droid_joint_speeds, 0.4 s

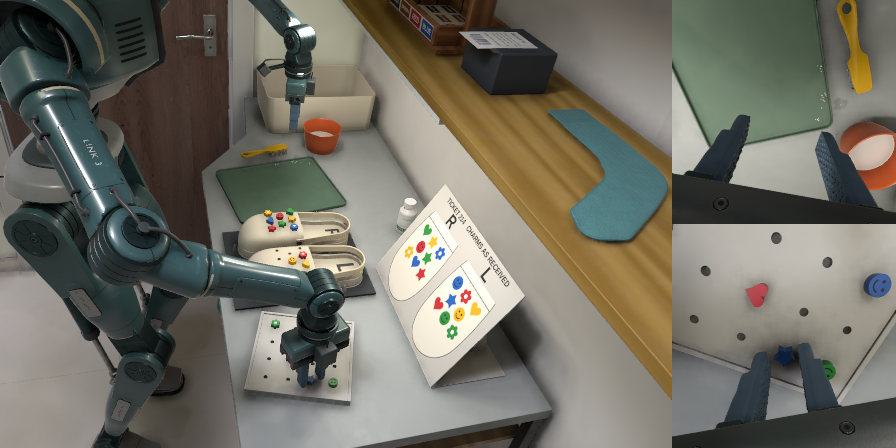R joints 46 44 -73 65 -113 65 -102, 482 -345 32, 0 0 -100, 83 56 0, 26. L joints 79 69 -105 110 77 -68 44, 389 336 181, 0 1 -100, 0 100 1, 60. Torso joints 456. Base. Camera 453 -982 868, 5 79 -61, 99 2 10

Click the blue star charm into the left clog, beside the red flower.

[-0.01, -0.02, 0.00, -0.04, 0.00, -0.02, -0.02, 1.00, 0.00, 0.00, 0.00, 0.00, 0.00, 0.00, 0.00, 0.46, 0.000, 0.000, 0.000, 0.000]
